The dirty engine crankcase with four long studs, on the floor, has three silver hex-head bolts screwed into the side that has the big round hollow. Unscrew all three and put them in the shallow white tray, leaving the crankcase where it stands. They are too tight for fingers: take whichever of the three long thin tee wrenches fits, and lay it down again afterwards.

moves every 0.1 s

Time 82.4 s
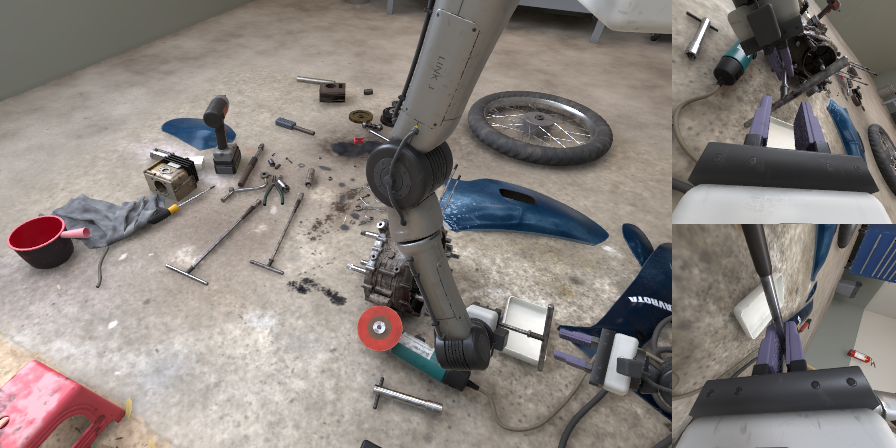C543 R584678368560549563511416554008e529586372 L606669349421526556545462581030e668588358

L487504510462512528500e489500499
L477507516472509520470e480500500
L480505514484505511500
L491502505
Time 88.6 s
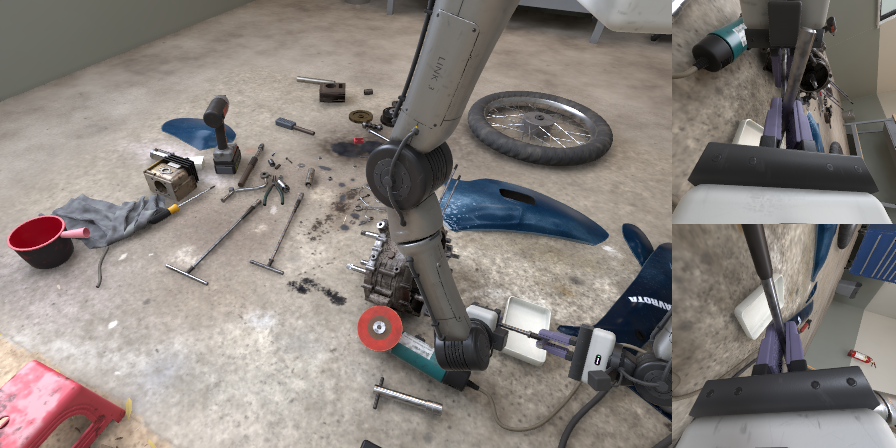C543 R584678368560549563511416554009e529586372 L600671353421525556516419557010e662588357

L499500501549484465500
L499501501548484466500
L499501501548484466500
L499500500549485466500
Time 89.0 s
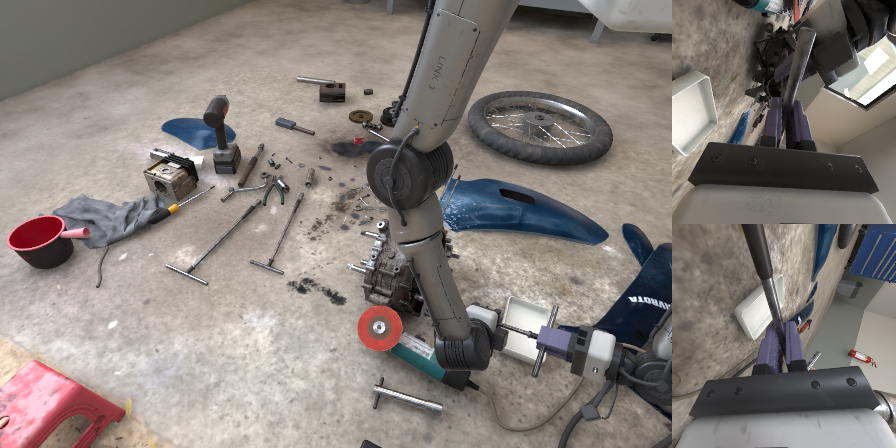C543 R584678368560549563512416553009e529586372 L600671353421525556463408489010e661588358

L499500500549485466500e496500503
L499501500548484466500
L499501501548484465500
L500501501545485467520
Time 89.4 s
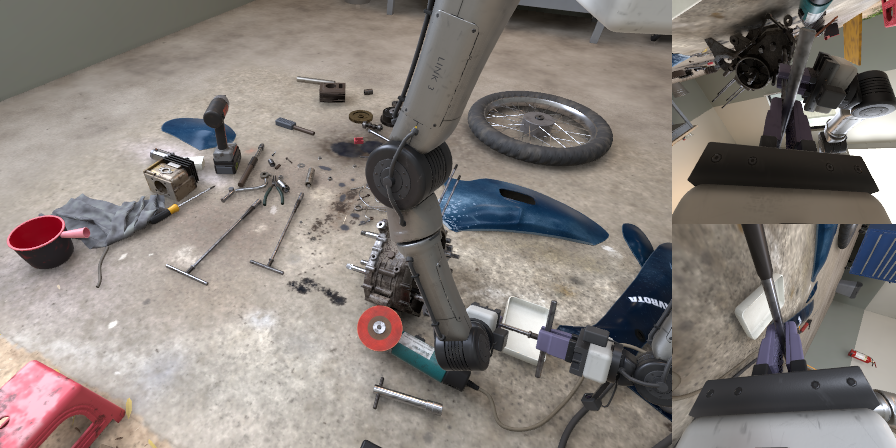C543 R584678368560549563512416553008e529586372 L600671353421524556439455434010e660588359

L499501501529491479500
L499501500
L499501500501499498500
hold
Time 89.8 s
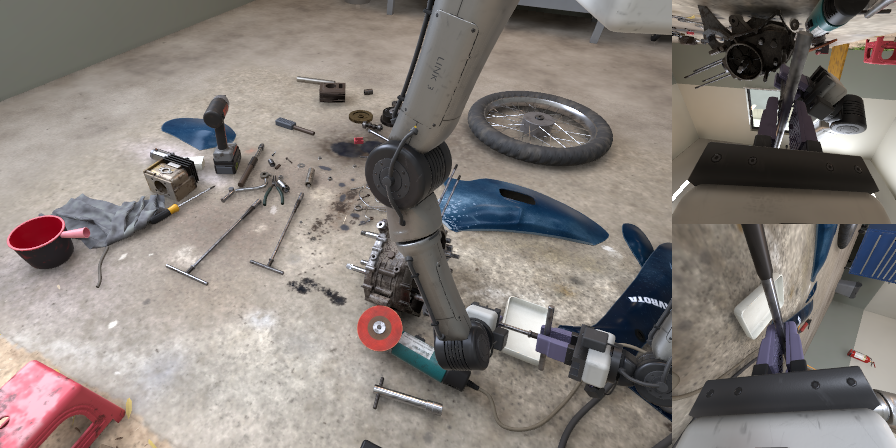C543 R584678368560549563511416554008e529586373 L600671353421525556440486421023e659588359

hold
hold
hold
L501499499498501501500
L512496492490504507500
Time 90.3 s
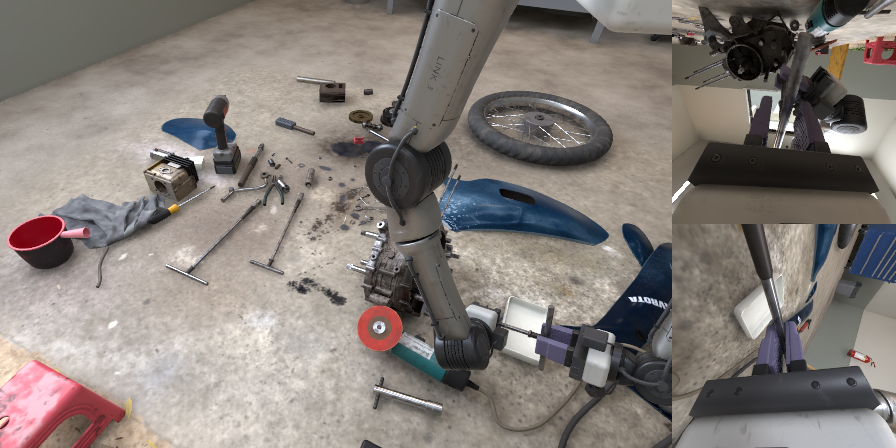C543 R584678368560549563511416554008e529586373 L600671353421525556440485422030e660588360

L521493485480507515500
L518495488467510524500e513500500
L506498496457513530500e505499500
L498499501453515533500e502500499
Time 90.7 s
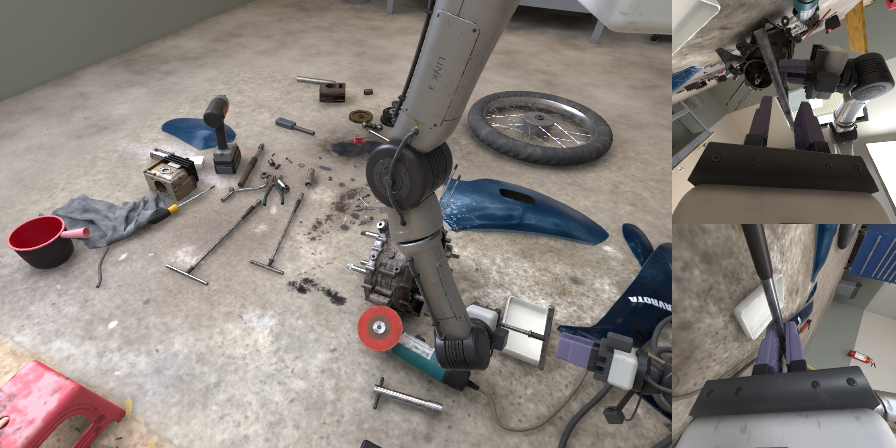C543 R584678368560549563511416554008e529586373 L607669348421525556441444442030e665588360

L497500501452516534500
L500500500452515534500
L500500500452515534500
L500500501451515534500
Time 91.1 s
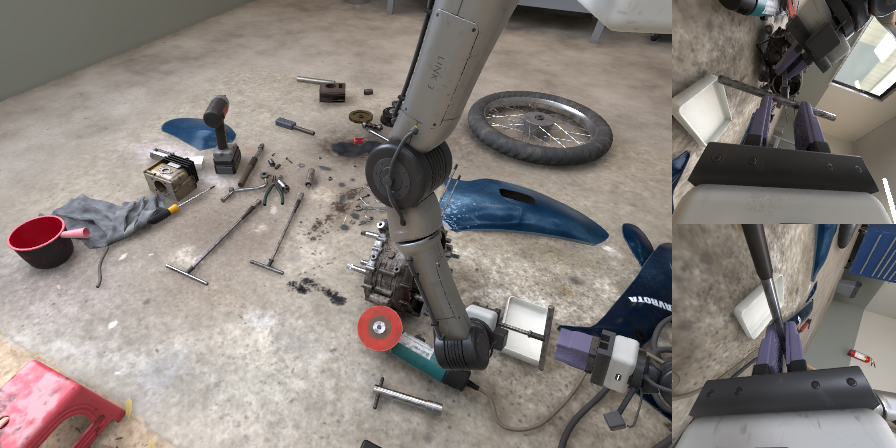C543 R584678368560549563511416554008e529586373 L606669349421525556482403518030e667588359

L499500500451515534500e500500499
L499500501452516535500
L499500500452516534500
L499500500452515534500
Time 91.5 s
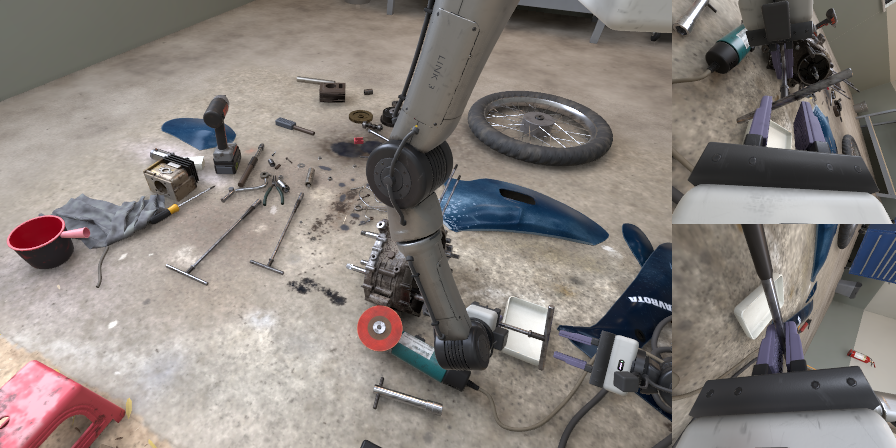C543 R584678368560549563511416554008e529586372 L606669349421525556535444575030e667588358

L498501502453515533500
L487504510461512527500
L477507516472509520470
L480505513485505511500
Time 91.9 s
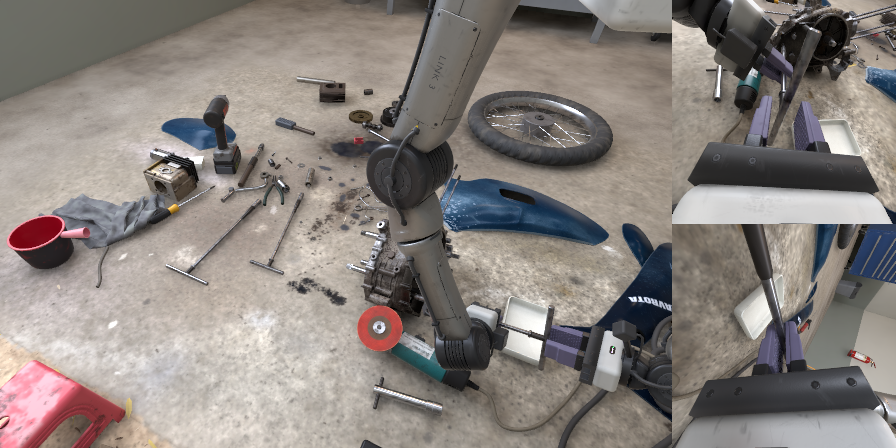C543 R584678368560549563511416554008e529586372 L602671352421525556559508580030e664588357

hold
hold
L501500501500500500500
L500500501
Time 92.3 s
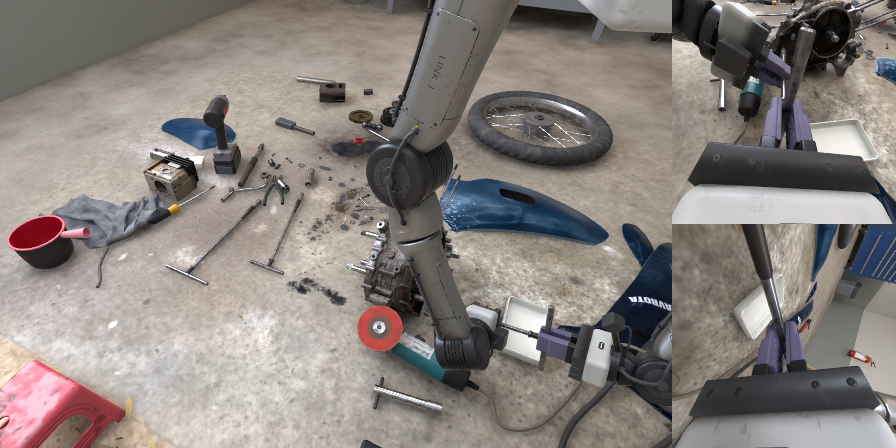C543 R584678368560549563511416554008e529586372 L600671353421525556560515578010e663588357

hold
L499500500
hold
hold
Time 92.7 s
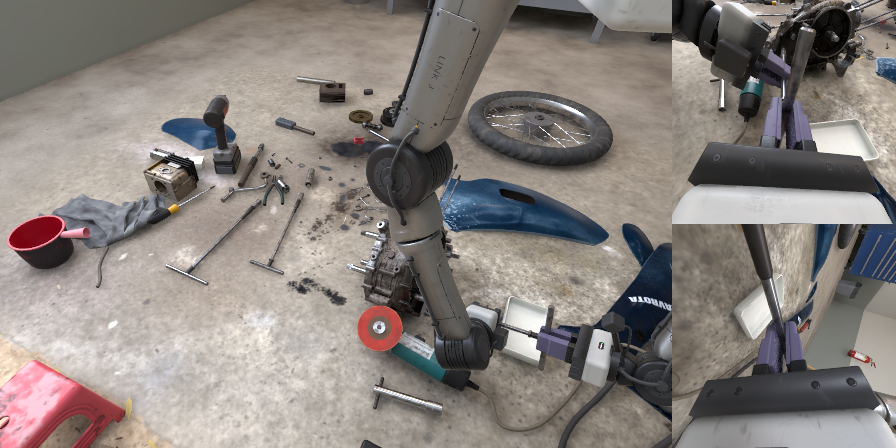C543 R584678368560549563511416554008e529586372 L600671353421525556560515578010e663588356

L499500500519494487500e497500504
L499500500538488473500
L499500500546485467500
L500500501547485467500
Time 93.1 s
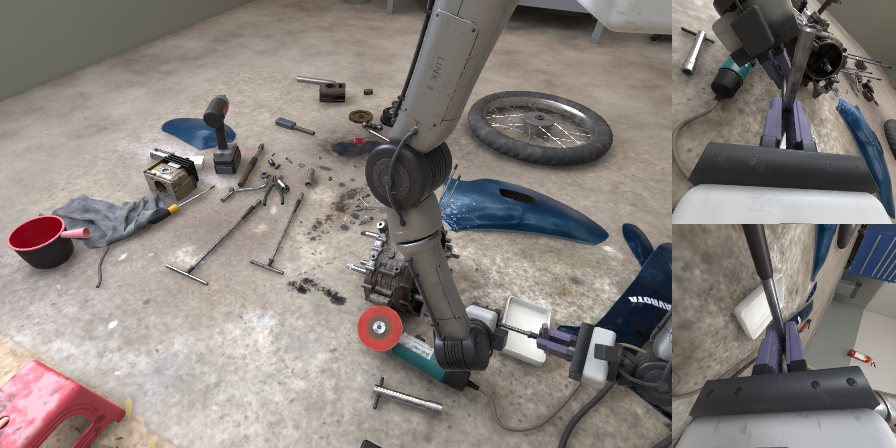C543 R584678368560549563511416553009e529586372 L600671353421525556541453578010e662588358

L500500501547485467500
L500500501547485467500
L500500500547485467500e496499502
L500501500547485467500
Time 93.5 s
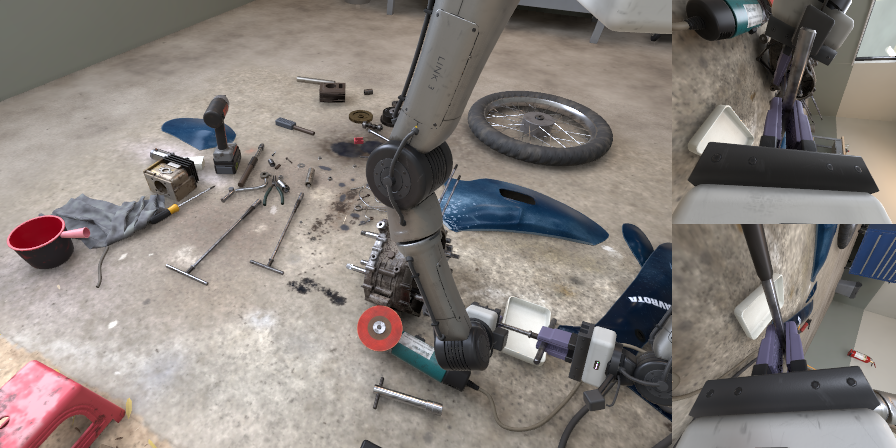C543 R584678368560549563511416554009e529586372 L600671353421525556491405530010e661588358

L499501500547485467500
L499501500547485467500
L499500500547485466500
L499500500546485466500
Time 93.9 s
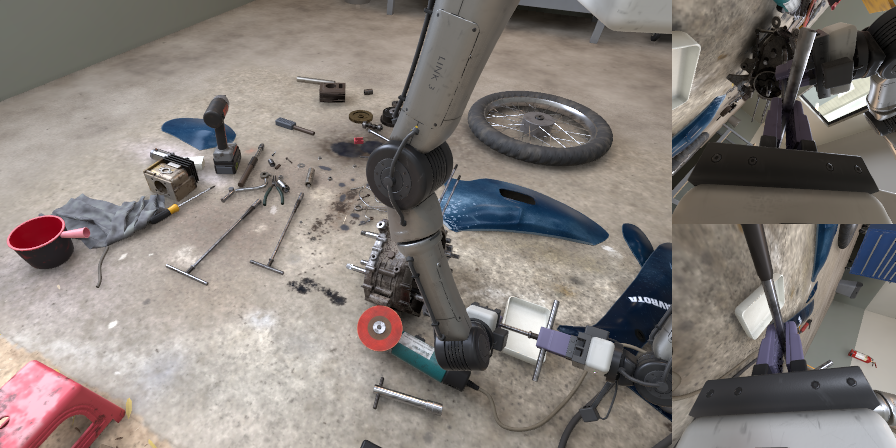C543 R584678368560549563512416554009e529586372 L600671353421525556448424461010e661588358

L500501500546485467500e496500504
L500501500547485467500
L499501500547485467500
L500501500547485466500
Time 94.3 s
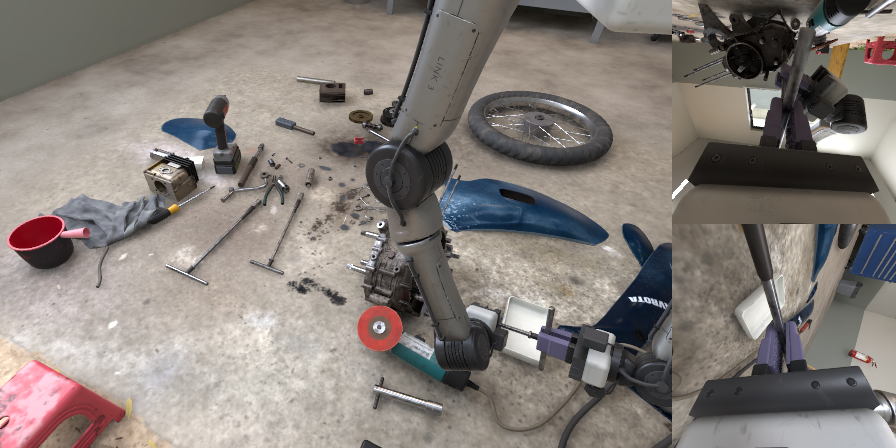C543 R584678368560549563512416553009e529586372 L600671353421524556441497419010e659588359

L500501501547485466500
L500501501547485466500
L500501501546486467500e495499502
L499500500543487469520
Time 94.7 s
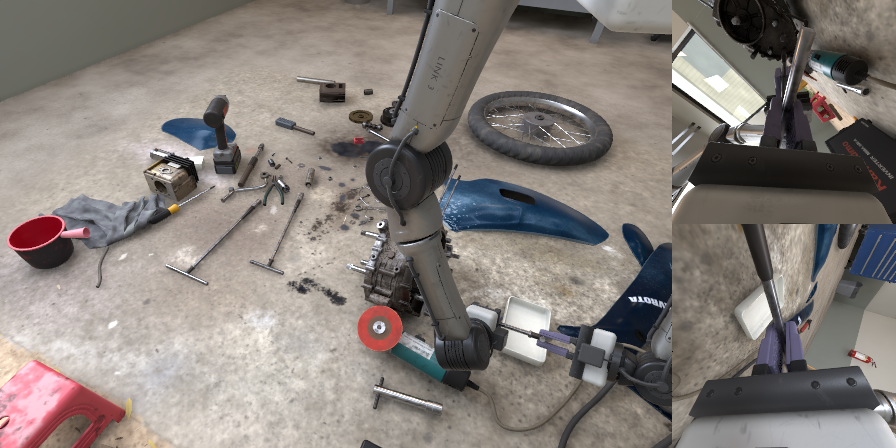C543 R584678368560549563512416553009e529586372 L600671353421524556470564430010e658588360

L499500500528491480500
L500501500511497492500
hold
hold
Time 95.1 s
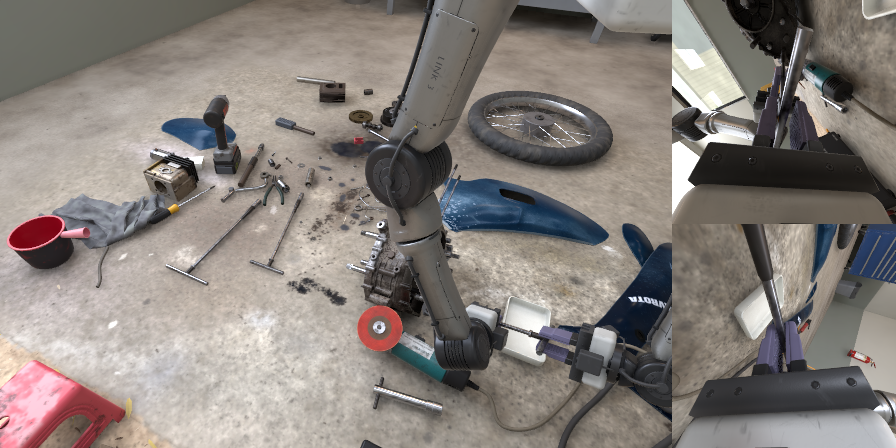C543 R584678368560549563511416554008e529586373 L600671353421525556488584447024e658588359

hold
hold
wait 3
L512495491
L525491482499500500500
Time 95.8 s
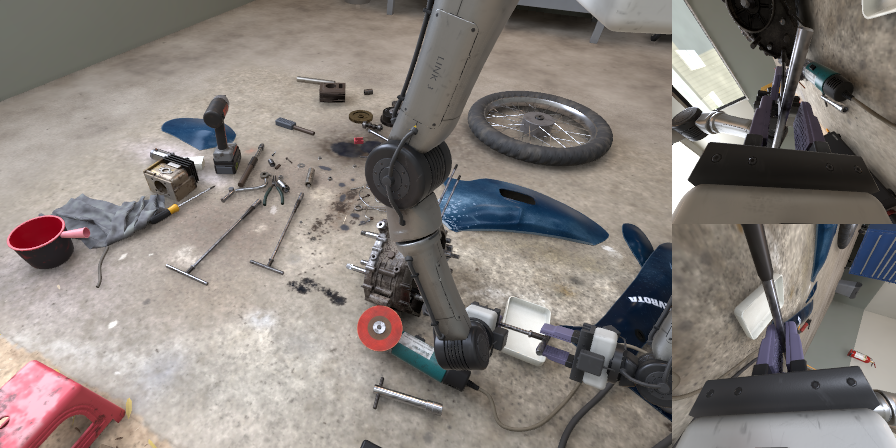C543 R584678368560549563511416554008e529586373 L601670352421525556488584447030e659588360

R502499499 L533491480495501503500
R504499498 L531493484489503508500
R506497496 L522496494478507516500
R508496496499501499500 L512500504467510524500e508499503
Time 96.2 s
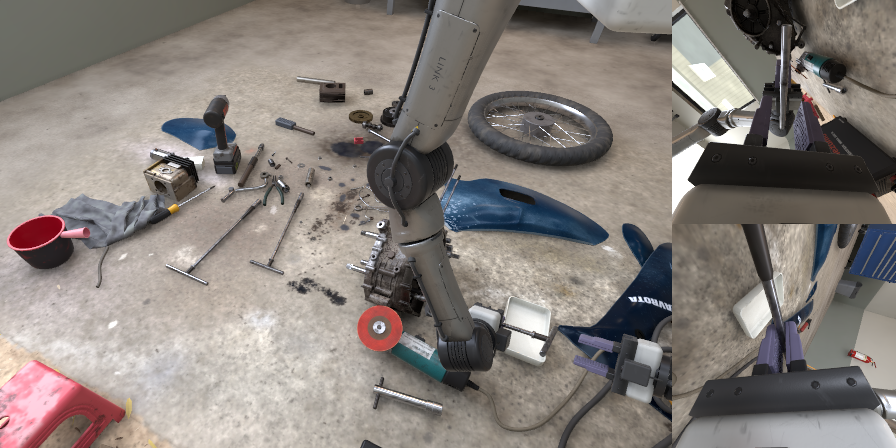C543 R585677367560549563511416554008e529586372 L614667345421526556476571434030e668588361

R509495501497502498500 L507503509461512528500e504499504
R508495509494504496500 L507504510460512528500
R507494514492505495500 L508504511461513527500
R508493516492506495500 L509503511461513527500
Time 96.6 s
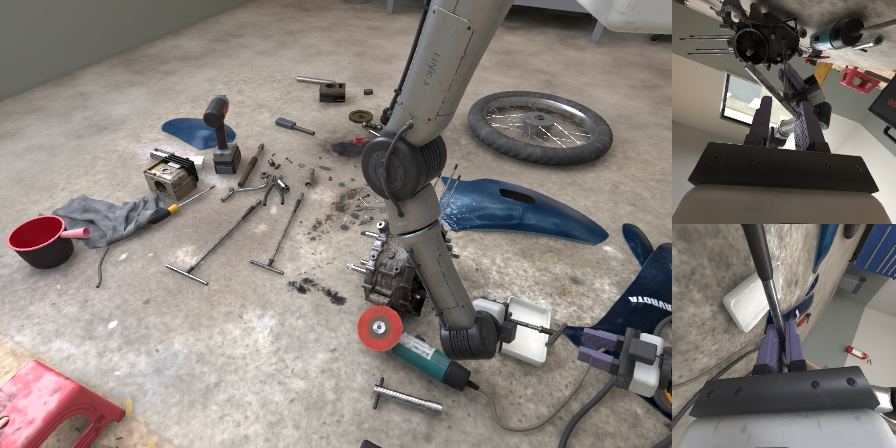C543 R589675369565551556510420560008e527585378 L617669349421525556445509417030e671587362

R509493515492506495500 L509503510460512528500
R508494514492506495500 L510503509460512528500
R505495511493505496500 L510504508460513527500e505499503
R501497509495503497500 L509503508460512527500e503499503
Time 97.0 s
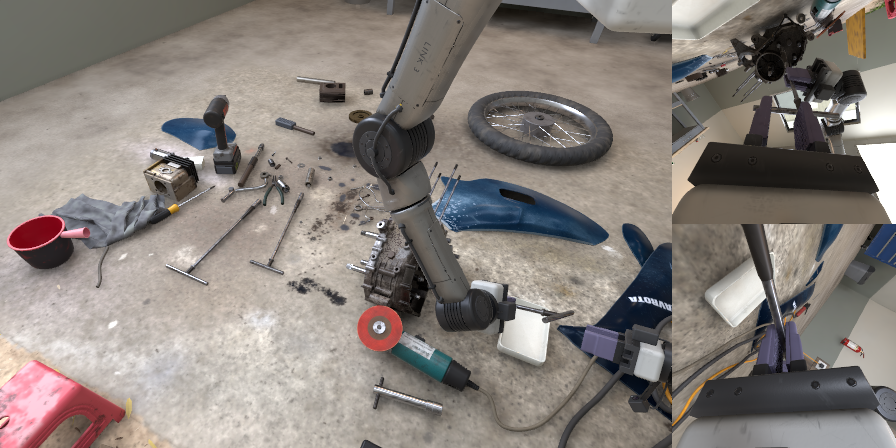C543 R592673375573552545511427567008e524583389 L622670353421525556441443443030e674587363

R498499506 L506503508463511526500e503499502
R497500503 L506503507469510522500e504500501
L504502503481506513500
hold
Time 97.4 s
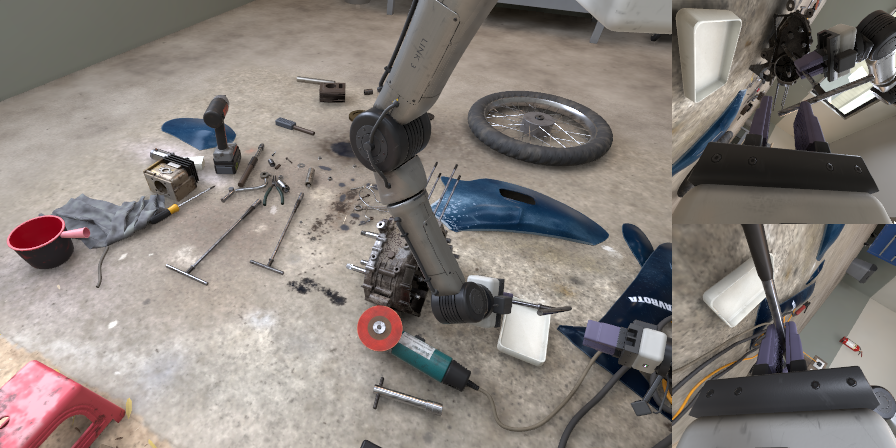C543 R591673377574552543510428569008e524582391 L624671356421525555459410482030e676587364

hold
hold
hold
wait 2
R500500500 L501500499
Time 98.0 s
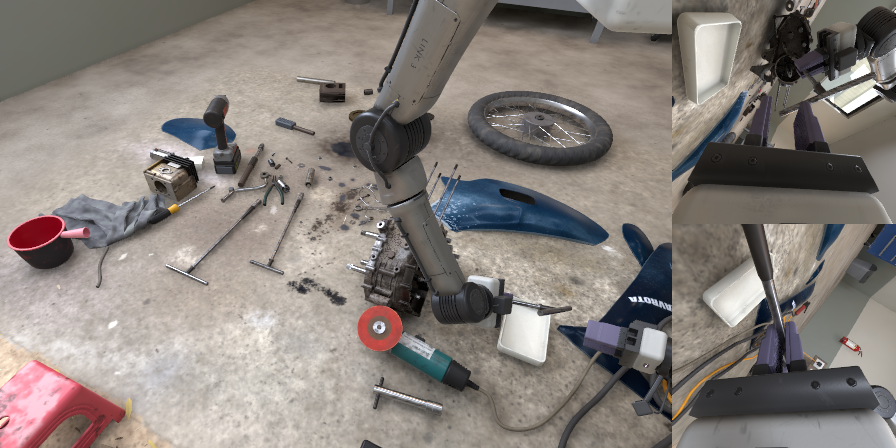C543 R591673377574552543510428569008e524582390 L624671356421525555460410483030e676587364

hold
hold
hold
R497500502 L500500500498501501500
R495500504 L499500501496502503500
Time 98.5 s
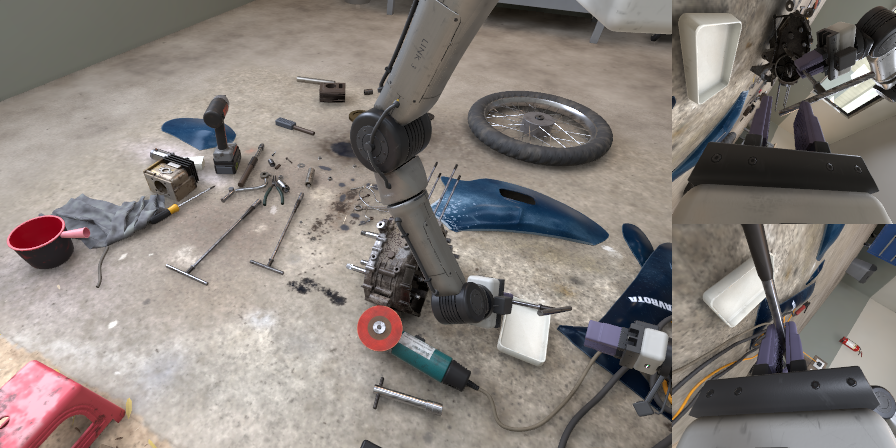C543 R591673377574552543510428569008e524582391 L624671356421525555460410484030e676587364

R495501504 L498500501493502505500
R496501503 L498500501490503507500
R497501502 L498500502489504508500
R498501502 L499501501489504508500
